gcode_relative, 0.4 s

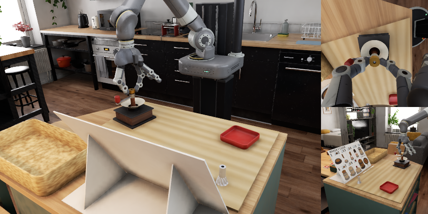R 599 -40 154, 0 0 -100, -96 28 0, 24, tips 0 -25 175, 30 126 155, 0 23 178, -30 126 156. Base. Camera 1361 702 534, -72 -56 -41, -59 80 -6

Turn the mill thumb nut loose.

G91 G1 X0.2 Y0.2 Z0.1 A0.0 B0.2 C-3.0 S34.5
M100 (thumb) 0.0 -10.4 0.9
M100 (middle) 0.0 12.8 1.4
